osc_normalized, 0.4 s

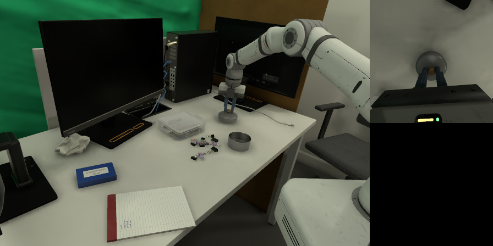R 750 212 791, -1 -1 -100, -33 -94 1, 20. Camera -305 473 1250, 89 -5 -45, -3 -100 6

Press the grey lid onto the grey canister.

[-0.213, -0.005, 0.280, 0.000, 0.000, 0.000, 0.68]
